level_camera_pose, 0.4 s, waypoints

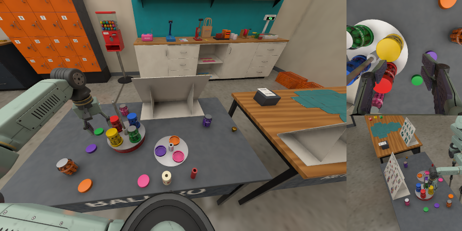R -353 418 375, 0 100 0, -87 0 -49, 69. Base. Camera 1353, 0 68 74, 100 0 0
R412605344500600500413500451069 B500500500

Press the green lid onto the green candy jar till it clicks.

R390612353500600500430500428069
